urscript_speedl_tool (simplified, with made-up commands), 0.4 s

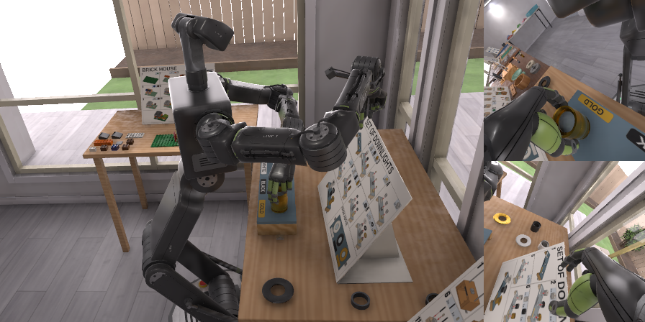R 330 574 1132, -1 100 -1, 47 1 88, 65, tips 15 7 124, 24 87 125, 6 87 126, -10 40 66, -22 39 59. L 56 810 1100, 1 100 2, 43 -2 90, 62, tips 15 -8 124, 24 -85 125, 6 -85 126, -9 -40 65, -21 -39 58. Base. Camera 1752, -4 52 85, 100 8 0

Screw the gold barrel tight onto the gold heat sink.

right: speedl(in_tool([0.000, 0.000, 0.000, 0.00, 0.00, 0.00]), a=5)
right: rq_move(80)
right: set_thumb([0.000, 0.000, 0.000])
right: set_index([0.000, 0.000, 0.000])
right: set_middle([0.000, 0.000, 0.000])
right: set_ring([0.000, 0.000, 0.000])
right: set_little([0.000, 0.000, 0.000])
left: speedl(in_tool([-0.002, 0.004, 0.003, -0.02, -0.01, -1.94]), a=5)
left: rq_move(91)
left: set_thumb([0.000, 0.000, 0.000])
left: set_index([0.000, 0.000, 0.000])
left: set_middle([0.000, 0.000, 0.000])
left: set_ring([-0.002, -0.001, 0.002])
left: set_little([0.000, 0.000, 0.000])
set_base([0.000, 0.000, 0.000])
